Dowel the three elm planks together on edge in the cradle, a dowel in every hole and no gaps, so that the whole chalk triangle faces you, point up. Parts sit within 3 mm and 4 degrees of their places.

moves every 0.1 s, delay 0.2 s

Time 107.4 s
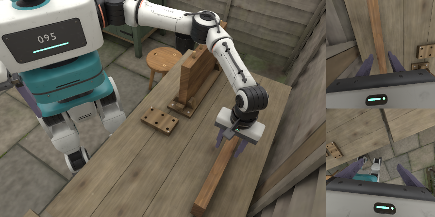C551 R407621332500600500411500454128e337569311 L562676341500600500415500553056e540601412

L500544500
L500538500
L500532500
L501523500
L500515500
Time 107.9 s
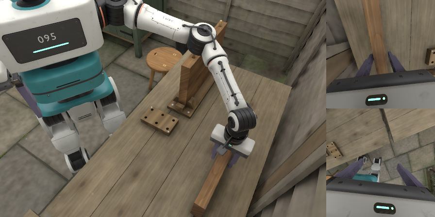C551 R407621332500600500411500454128e337569311 L562698341500600500415499553056e538610409

L500507500
hold
hold
L500500500500500500460
L500500500500500500460
L500500500500500500460
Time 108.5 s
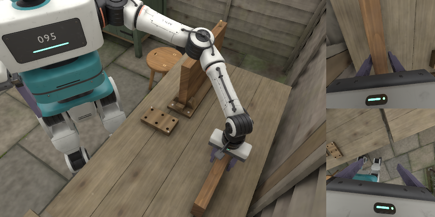C551 R407621332500600500411500454128e337569311 L562702341500600500415500553056e537612408

L500500500500500500460
L499500500500500500490
L499500500500500500490
L499498501500500500490
L500487502500501500500
L500472504500502500500
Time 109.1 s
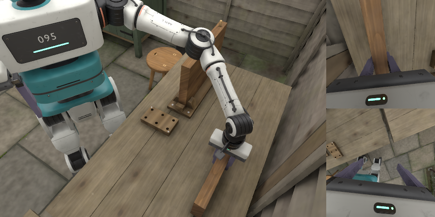C551 R407621332500600500411500454128e337569311 L562702341500600500415500553040e538612408

L504453505499504500500
L504439509499505500500e510473521
L505437514499506500500e510471522
L505440515499506500500e508475520
L505443516500507500500e504479520
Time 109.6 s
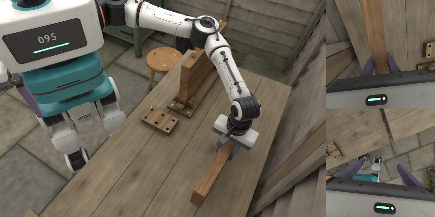C551 R408621332500600500411500454128e337569311 L564680346500600500420500560040e542601417

L504442515500507500500e503481516
L504441515499507500500e502480516
L505443516499507500500e501481515
L505443517500506500500e500482511
L505443517500506500500e499484509
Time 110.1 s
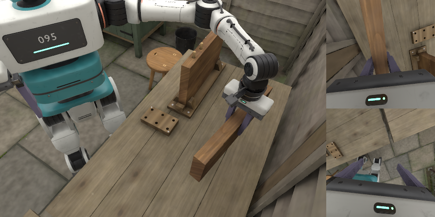C551 R408621332500600500411500454128e337569311 L567651355500600500429500571040e544591426

L505443516500507500500e498482505
L505443517500507500500e497481504
L505444517500506499500e496481504
L504448517500505499500e496480502
L504462515500504500500e496482503
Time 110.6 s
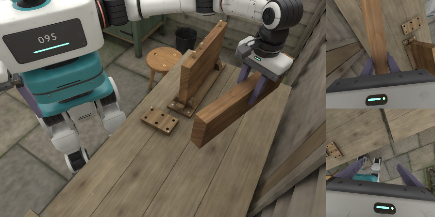C551 R408621332500600500411500454128e337569311 L570622364500600500439500579040e543582429

L503477512500503500500e497489505
L502489507e498495504
hold
hold
hold
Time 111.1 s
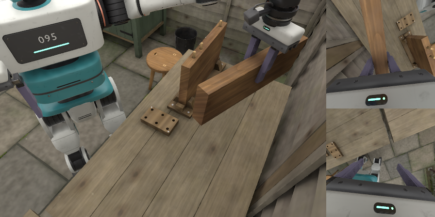C551 R408621332500600500411500454128e337569311 L572612369500600500443500582040e542577430

hold
hold
L498496500
hold
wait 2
B497500504
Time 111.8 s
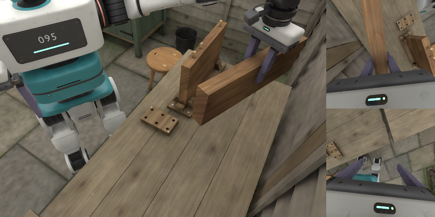C551 R408621332500600500411500454128e337569311 L571612369500600500443500582040e542577430

B490500516
B481499532
L499495505 B471499547
R499499503 L499495505 B464498558
R500499502 L499495504 B459498565
B458497568
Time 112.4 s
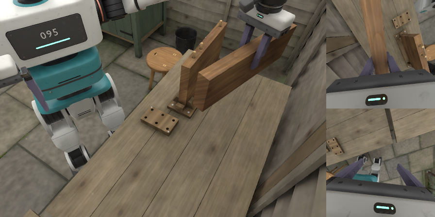C551 R412621341500600500417500445128e346569313 L571612395500600500434500575040e533577458

B459497567
B464498560
B470499549
L499496497 B479499535
R499501498 B489499519
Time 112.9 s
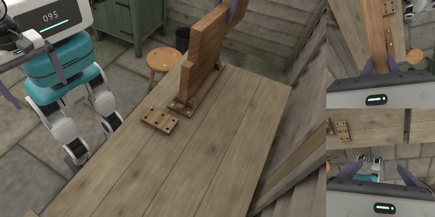C551 R419620363500600500432500426128e361569319 L560612454500600500418500557040e509577504

L499496496
R499501497 L500496495
hold
L499496501
hold
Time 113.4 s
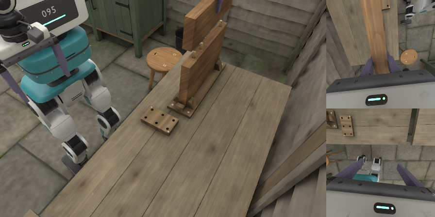C551 R420621366500600500436500423128e363569319 L556612463500600500415500553040e505577509

hold
hold
L499487500e498490497
L499482500e496485497
L499495499e497492501
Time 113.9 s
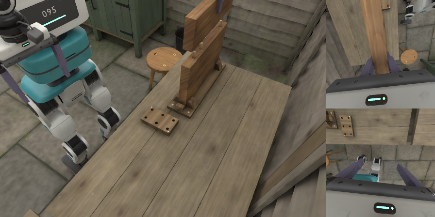C551 R420621366500600500436500423128e363569319 L556612464500600500415500553040e505577509

L499515499e499506507
L500525500e500511508
L500522500e499510508
L498513500e500508505
L498504499e500502501
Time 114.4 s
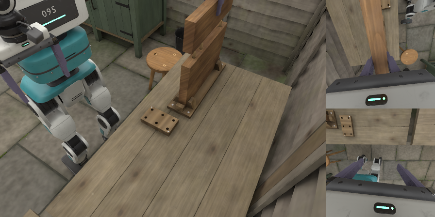C551 R420621366500600500436500423128e363569319 L556618464500600500415500553040e504577512

L499499499e499498500
hold
hold
hold
hold
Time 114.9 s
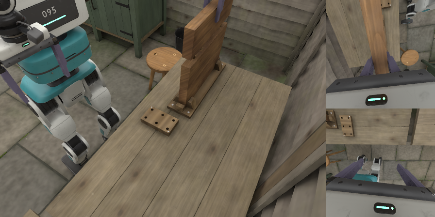C551 R420621366500600500436500423128e363569320 L556621464500600500415500553040e504578512

hold
L499495500
hold
L499495499
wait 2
L499498500
L500501501
L500504501
L499507500
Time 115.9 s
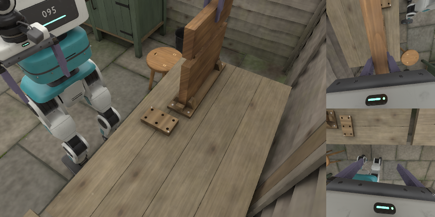C551 R420621366500600500436500423128e363569320 L556622464500600500415500553040e504578513

L498509500
L498509500
L499510499
L499509499
L499506500
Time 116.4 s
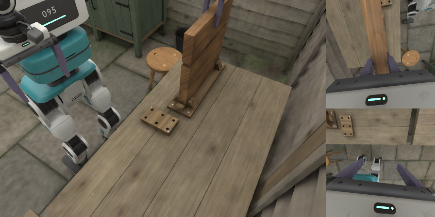C551 R420621366500600500436500423128e363569320 L556629464500600500415500553040e504581514

L499503500
L500501500
L500502500
hold
hold
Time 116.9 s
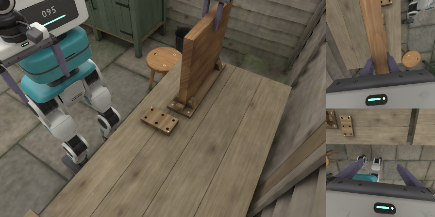C551 R419621366500600500436500423128e363569320 L556632464500600500415500553040e504582515

L500505501501500500516
hold
hold
hold
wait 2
L497495497
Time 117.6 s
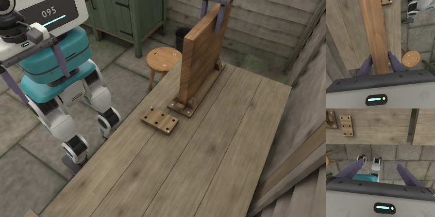C551 R419621366500600500436500423128e363569319 L556633464500600501415499553056e504583515

L494487490
L489477482
L485468476
L481464473e500482486
L478464473499500499500
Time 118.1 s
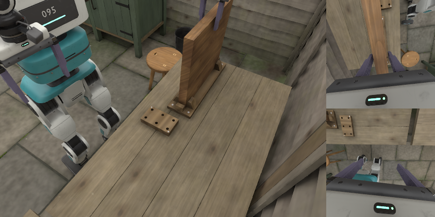C551 R419621366500600500436500423128e363569320 L552624457500600501415500553056e505579511

L472469476497500496500
L463477481495500493500
L457483486495500492500
L455485488494500492500
L455486487494500492500
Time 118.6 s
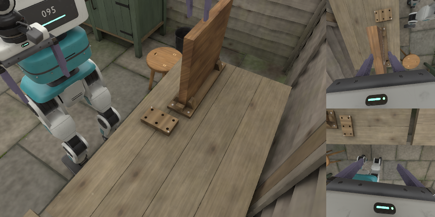C551 R419621366500600500436500423128e363569319 L535609446510599495416511553056e503574512

L455486487494500492500e493493510
L461489490495501493500
L470491493496500495500
L482495495498500498500
L492498497
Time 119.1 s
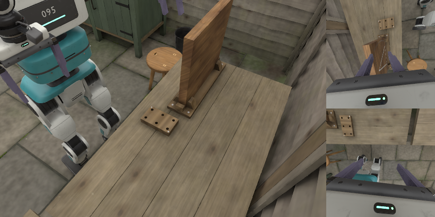C551 R419621366500600500436500423128e363569320 L513602440525596486419529551056e500571517

L498500499
hold
hold
hold
hold
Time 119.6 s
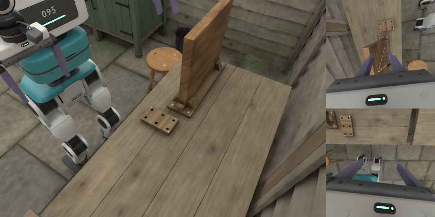C551 R419621366500600500436500423128e363569320 L511602439525596485419529551056e500571516

L501501500
hold
L501501500
hold
hold
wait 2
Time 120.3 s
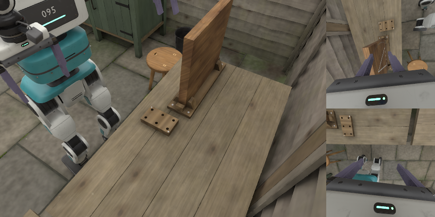C551 R419621366500600500436500423128e363569320 L512602439525596485419529551056e500571516

hold
hold
hold
hold
hold
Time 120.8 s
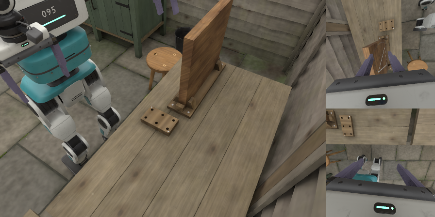C551 R419621366500600500436500423128e363569320 L512602439525596485419529551056e500571516

done
